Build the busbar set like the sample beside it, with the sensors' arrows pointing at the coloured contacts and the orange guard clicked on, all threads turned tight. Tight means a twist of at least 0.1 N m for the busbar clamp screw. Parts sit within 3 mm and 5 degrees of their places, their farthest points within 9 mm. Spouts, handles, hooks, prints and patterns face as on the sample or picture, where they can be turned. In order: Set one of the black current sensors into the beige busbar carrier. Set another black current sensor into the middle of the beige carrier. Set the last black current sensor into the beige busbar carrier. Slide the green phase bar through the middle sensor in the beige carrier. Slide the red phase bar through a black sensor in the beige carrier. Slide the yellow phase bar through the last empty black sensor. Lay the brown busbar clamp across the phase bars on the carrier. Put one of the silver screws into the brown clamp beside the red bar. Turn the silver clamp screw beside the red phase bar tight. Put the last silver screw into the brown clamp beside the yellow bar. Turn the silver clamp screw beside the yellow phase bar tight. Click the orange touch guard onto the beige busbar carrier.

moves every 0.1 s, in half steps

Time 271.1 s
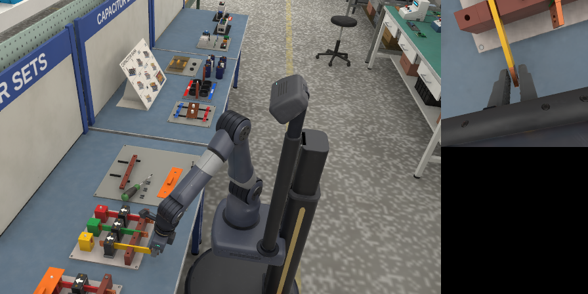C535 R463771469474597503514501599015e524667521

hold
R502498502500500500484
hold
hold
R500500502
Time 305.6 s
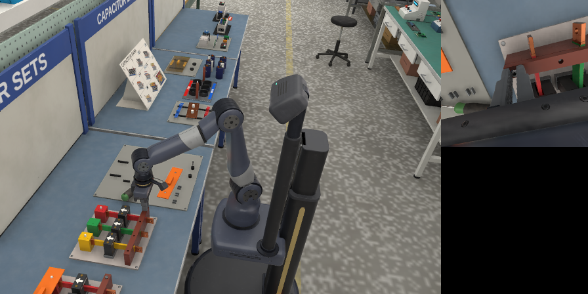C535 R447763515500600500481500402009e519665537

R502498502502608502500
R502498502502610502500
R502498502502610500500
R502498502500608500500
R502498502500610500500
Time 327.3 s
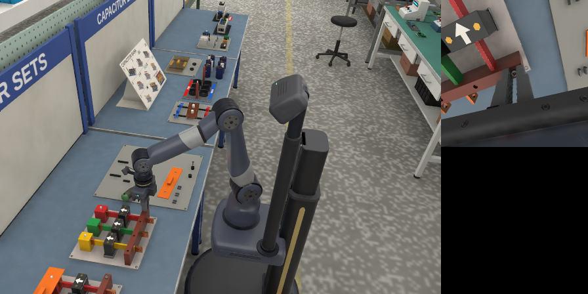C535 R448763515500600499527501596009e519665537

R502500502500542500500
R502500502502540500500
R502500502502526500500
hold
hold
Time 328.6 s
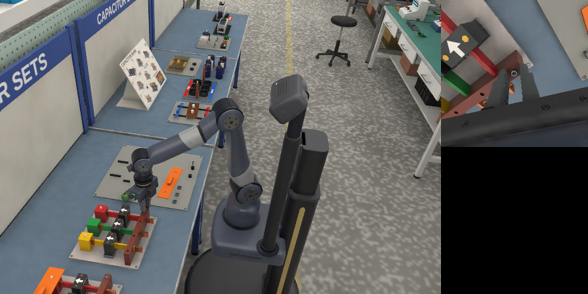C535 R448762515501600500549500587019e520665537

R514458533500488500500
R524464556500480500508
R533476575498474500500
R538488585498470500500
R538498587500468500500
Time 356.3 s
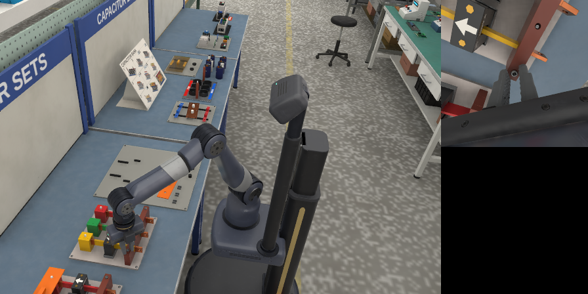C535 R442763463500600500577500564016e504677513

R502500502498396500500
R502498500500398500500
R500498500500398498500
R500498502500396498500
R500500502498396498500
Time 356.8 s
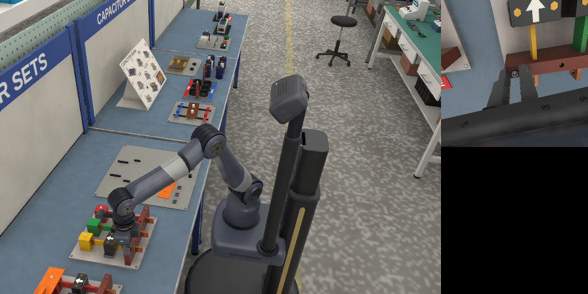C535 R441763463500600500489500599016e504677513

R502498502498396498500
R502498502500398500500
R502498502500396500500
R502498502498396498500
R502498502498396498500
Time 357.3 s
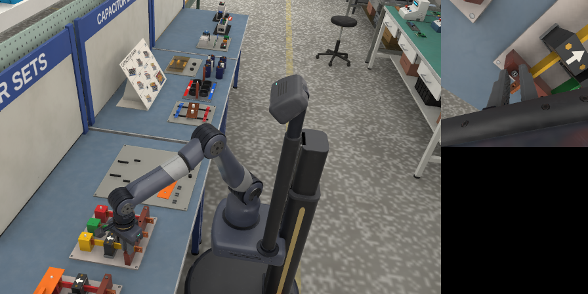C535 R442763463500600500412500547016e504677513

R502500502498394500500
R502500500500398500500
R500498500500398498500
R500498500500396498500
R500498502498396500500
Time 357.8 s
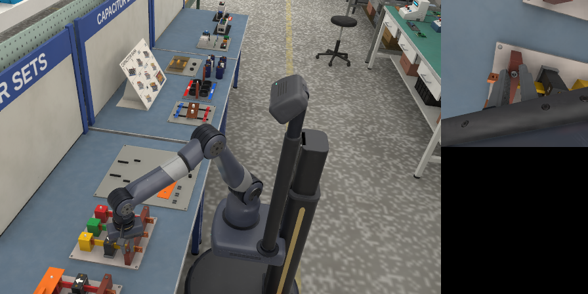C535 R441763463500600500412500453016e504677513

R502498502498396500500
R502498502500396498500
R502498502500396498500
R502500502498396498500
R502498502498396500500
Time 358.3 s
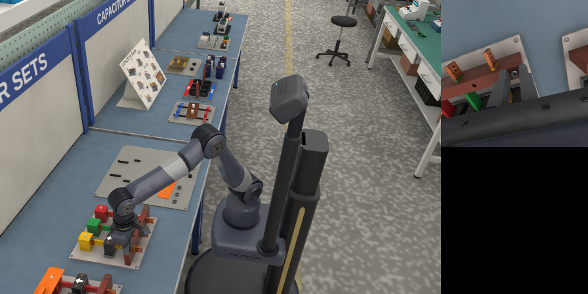C535 R442763463500600500491500400016e504677513

R500498502498398500500
R502498502498406498483
R502500502500444498500
R500498500500494500500
R500498500500548502500
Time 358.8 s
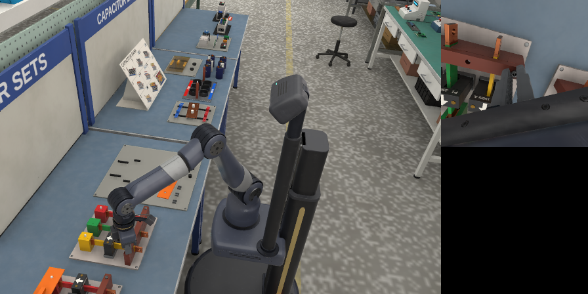C535 R442763463500600500540500408009e504677513

R500498500500590502500
R500498500500608502500
R500498502502610502500
R500498502502612502500
R500498502502610502500
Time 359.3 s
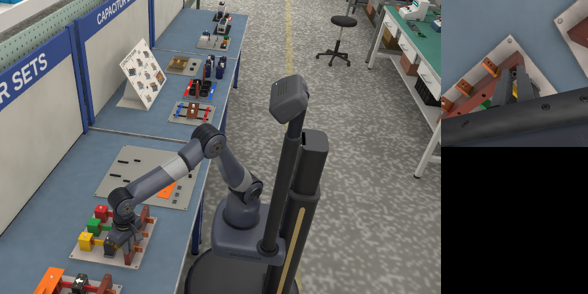C535 R442763463500600500440500420009e504677513

R500498502502608502500
R502498502502610502500
R502498502502610502500
R502498502500610502500
R502498502500610502500
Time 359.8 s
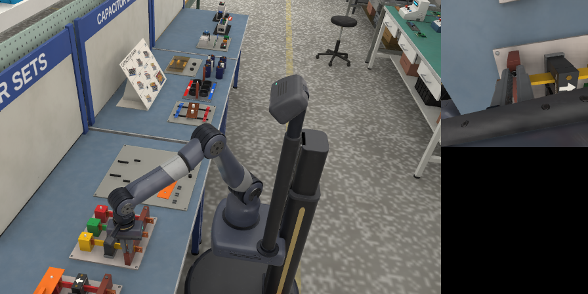C535 R441763463500600500401500511009e504677513

R502498502502612502500
R502498502502608502500
R502498502500610502500
R502498502500610502500
R502498502502610502500
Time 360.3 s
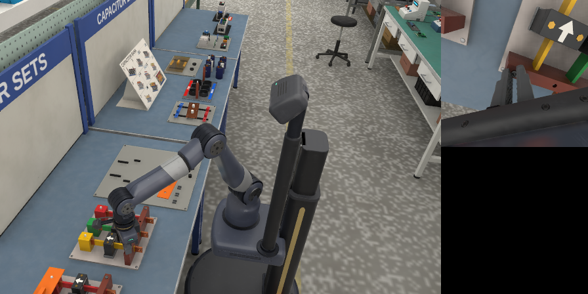C535 R441763463500600500458500591009e504677513

R502498502502610500500
R502498502502612500500
R502498502502610502500
R502498500502610502500
R502498500500610502500
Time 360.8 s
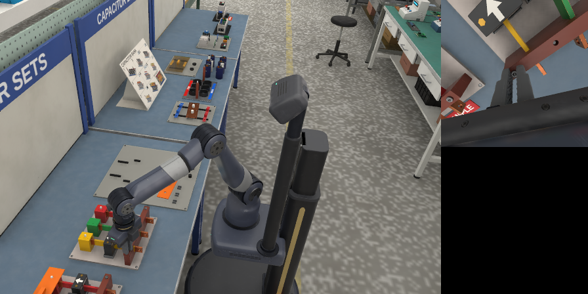C535 R441763463500600500558500582009e504677513

R502498500500610502500
R502498500500612502500
R502498500500610502500
R502498500500610502500
R502498500500608502500
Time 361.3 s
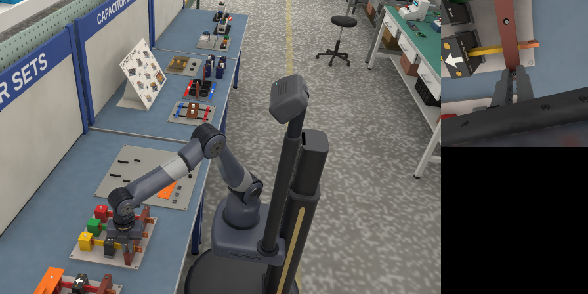C535 R441763463500600500600500491009e504677513

R502498500500612502500
R502498500500604502500
R502498500500564502500
hold
R502498500500504500500
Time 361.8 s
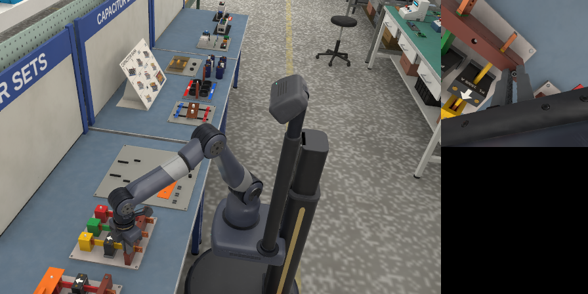C535 R442763463500600500577500436009e504677513

R502498500500500500500
R502498500500498500510
R502498500500500500507
R502498500500494500500
R500500502500454500500
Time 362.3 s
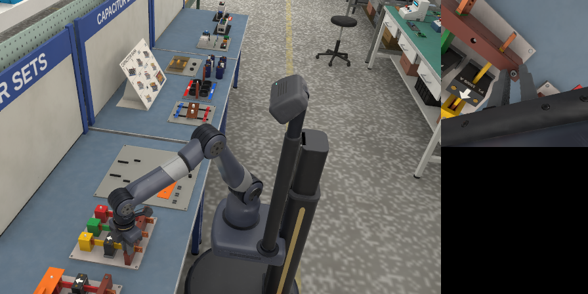C535 R442763463500600501581500441016e504677513

R500500502498412500500
R502500502498394498500
R502498502498392498500
R502500502498392498500
R502500502500392500500
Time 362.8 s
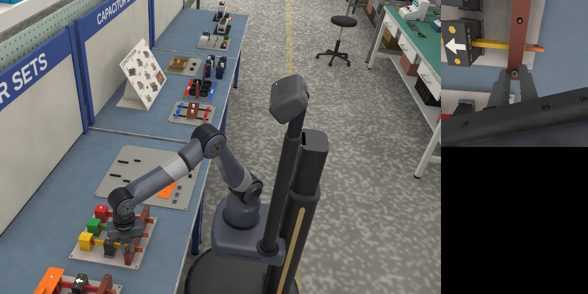C535 R441763463500600500594500535016e504677513

R502500502500392500500
R502500500498390498500
R500500502498390498500
R502500502500390498500
R502498502500392498500
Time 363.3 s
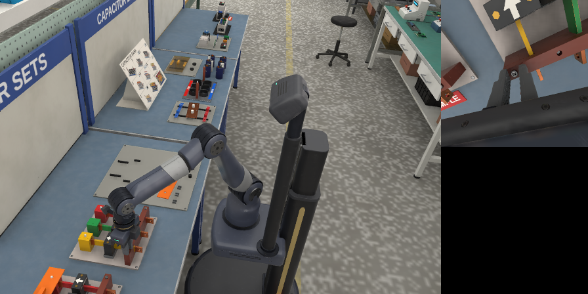C535 R442763463500600500518500598016e504677513

R502500500500392498500
R500500502498390498500
R502500502498390498500
R502500502498392498500
R504498500500390498500
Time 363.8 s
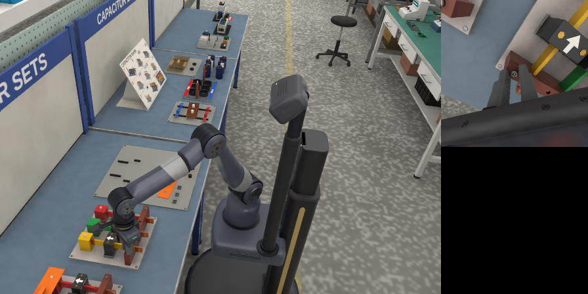C535 R441763463500600500425500567016e504677513

R502498500500390500500
R502498502498390500500
R502498502498392498500
R502498502500390498500
R500500502500390500500
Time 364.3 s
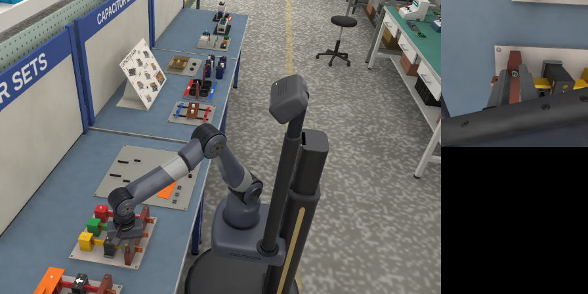C535 R442763463500600500405500470016e504677513

R500500502498390500500
R502500500498392498500
R502498500500392498500
R502500500500390498500
R502500502498392500500
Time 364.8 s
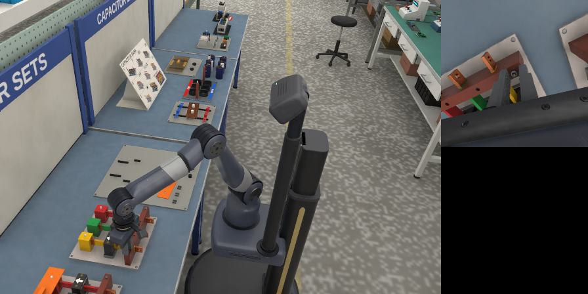C535 R441763463500600500477500403016e504677513

R502500502498390500500
R502500502500398498484
R502500502500440498500
R502500502500486500500
hold
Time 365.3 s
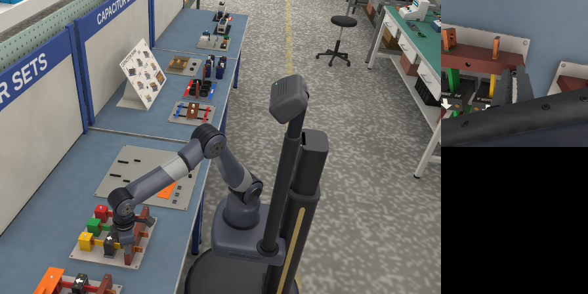C535 R441763463500600500532500405009e504677513

hold
R502500502500544500500
R502500502500584502500
R502500502500598502500
R502500500500600502500
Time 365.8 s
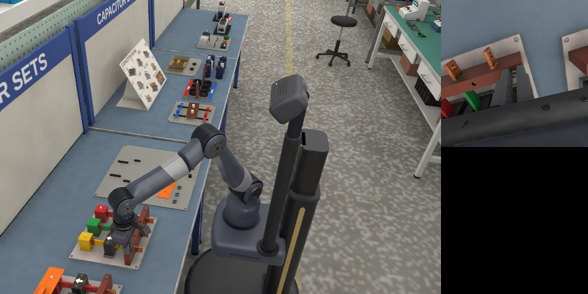C535 R441763463500600500474500403009e504677513

R502500500500600500500
R502500500500600500500
R502500500502600500500
R502500500502598502500
R502500500500600502500
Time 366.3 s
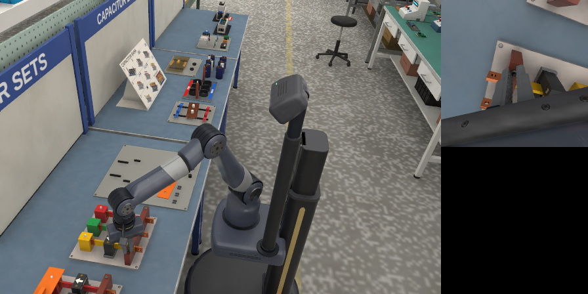C535 R441763463500600501407500464009e504677513

R502500500500598502500
R502500500500598500500
R502500500500600502500
R502500500500600502500
R502498500500596502500
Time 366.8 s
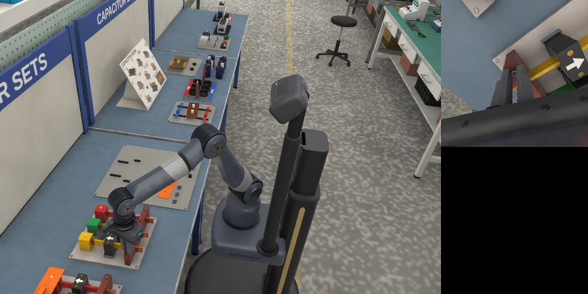C535 R442763463500600500416500554009e504677513

R502498500500584500500
R502498500500566500500
R502498500500546500500
R502498500502528500500
R502498500502522500500
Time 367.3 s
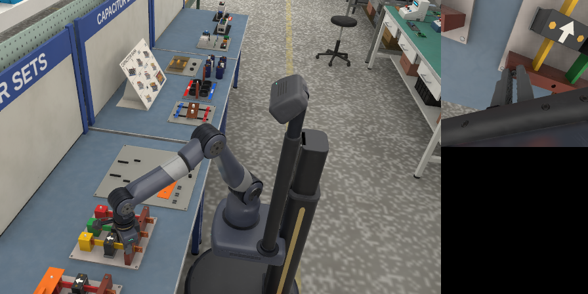C535 R442763463500600500450500587009e504677513

R502500500500520500500
R502500500500520502500
R502500500500520502500
R502500500500520500500
R502500500500520500500
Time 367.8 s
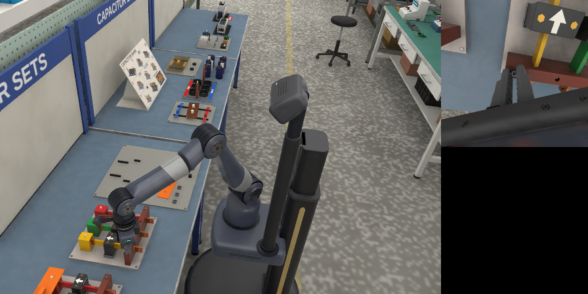C535 R442763463500600500468500595009e504677513

R502500500500520500500
R502500500500520500500
R502500500500520500500
R502500500500522500500
R502500500500538500500
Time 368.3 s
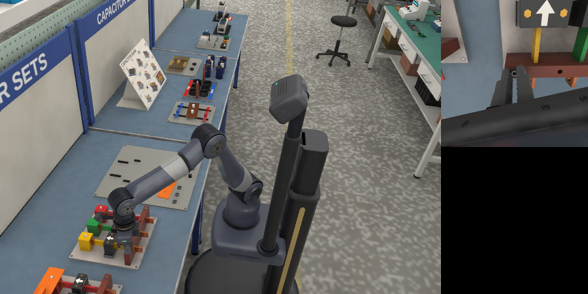C535 R442763463500600500489500599009e504677513

R502500500500554500500
R502500502500560502500
R502500502500560502500
R502500502500560500500
R500500500500560500500
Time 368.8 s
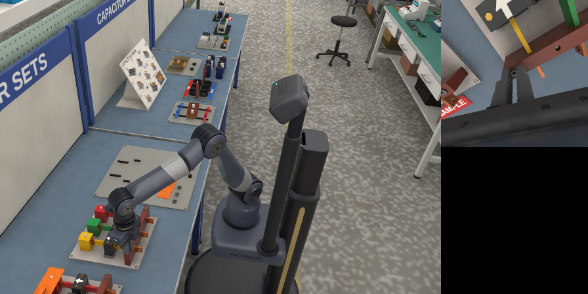C535 R442763463500600500543500590010e504677513

R500500502500546500500
R502498502500482500500
hold
hold
hold
hold
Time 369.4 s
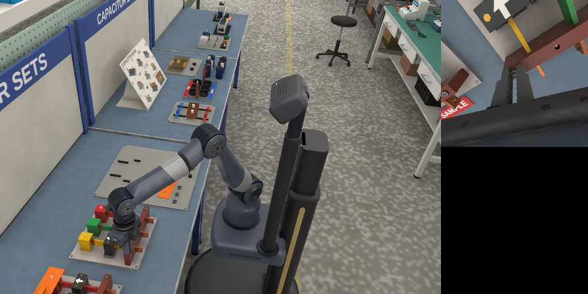C535 R442763463500600500541500591009e504677513

R502500502500518500500
R502500502500536500500
R502500502500542500500
R502500502500540500500
R502500502500526500500
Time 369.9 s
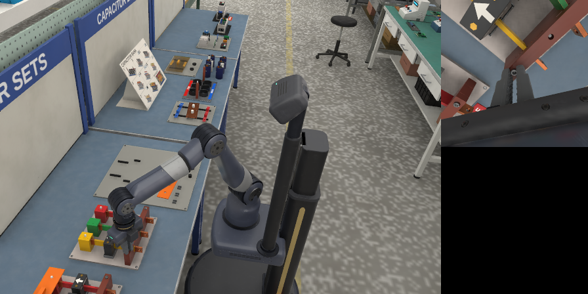C535 R442763463500600500564500577009e504677513

hold
hold
R500500504502500500510
hold
R500500502
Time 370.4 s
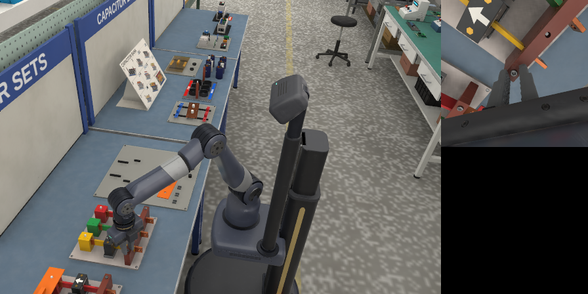C535 R442763464500600500567499574019e504677513

hold
hold
hold
R502482506
R505466516500498502500
R511464545504494506500
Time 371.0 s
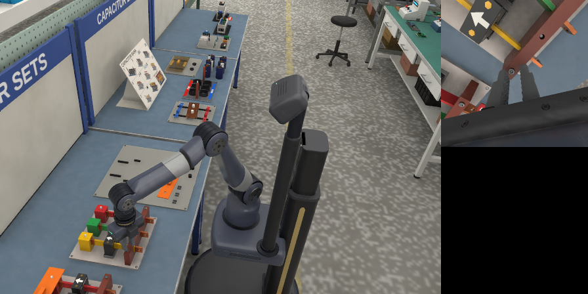C535 R442759466499600501566500575019e506676514

R517474573507490509540
R519482596509488511540
R522488606509486513540
R522492608509486513535
R522496608509486513500
